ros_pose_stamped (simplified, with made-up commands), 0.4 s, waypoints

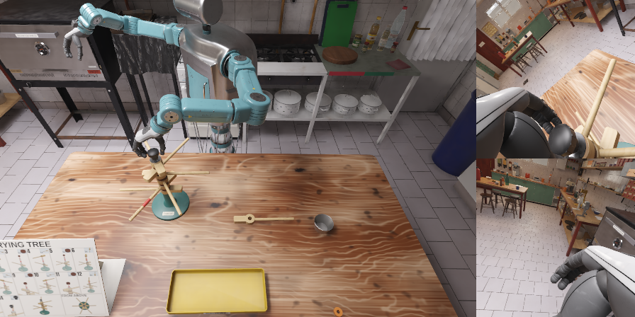R 556 -406 443, 39 20 -90, 45 -89 0, 56, tips 15 11 124, 21 82 125, 4 83 125. L 528 335 343, -1 0 -100, -81 59 1, 45, tips 15 -16 125, 21 -77 126, 4 -76 125. Base. Camera 691 1017 979, -44 -53 -73, -78 63 0
right_pose: {position: {x: 0.5561, y: -0.4063, z: 0.4429}, orientation: {x: -0.948, y: -0.225, z: -0.220, w: 0.052}}
right_gripper: {position: 0.0560}
right_thumb: {thumb_x: 0.0152, thumb_y: 0.0113, thumb_z: 0.1244}
right_index: {index_x: 0.0211, index_y: 0.0819, index_z: 0.1253}
right_middle: {middle_x: 0.0042, middle_y: 0.0826, middle_z: 0.1252}
left_pose: {position: {x: 0.5277, y: 0.3349, z: 0.3426}, orientation: {x: 0.454, y: -0.891, z: -0.002, w: 0.003}}
left_gripper: {position: 0.0452}
left_thumb: {thumb_x: 0.0153, thumb_y: -0.0164, thumb_z: 0.1246}
left_index: {index_x: 0.0210, index_y: -0.0769, index_z: 0.1255}
left_middle: {middle_x: 0.0042, middle_y: -0.0763, middle_z: 0.1249}
base: {forward: 0.0000, left: 0.0000, turn_left: 0.000}

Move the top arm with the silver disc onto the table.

right_pose: {position: {x: 0.5565, y: -0.4065, z: 0.4427}, orientation: {x: -0.948, y: -0.225, z: -0.220, w: 0.052}}
right_gripper: {position: 0.0562}
right_thumb: {thumb_x: 0.0154, thumb_y: 0.0111, thumb_z: 0.1244}
right_index: {index_x: 0.0210, index_y: 0.0820, index_z: 0.1252}
right_middle: {middle_x: 0.0042, middle_y: 0.0835, middle_z: 0.1253}
left_pose: {position: {x: 0.5286, y: 0.3346, z: 0.3422}, orientation: {x: 0.337, y: -0.941, z: 0.000, w: 0.001}}
left_gripper: {position: 0.0455}
left_thumb: {thumb_x: 0.0153, thumb_y: -0.0164, thumb_z: 0.1247}
left_middle: {middle_x: 0.0042, middle_y: -0.0764, middle_z: 0.1248}
base: {forward: 0.0000, left: -0.0001, turn_left: 0.000}
